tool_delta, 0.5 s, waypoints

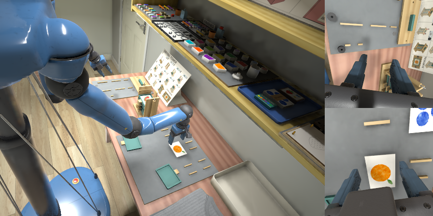R 234 886 784, -1 100 0, 84 0 54, 78. L -250 744 1174, 45 85 29, 82 -52 25, 46. Base. Camera 954, 11 64 76, 99 -17 0

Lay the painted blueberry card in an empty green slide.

R472518508499500499500 L500500500 B500500500
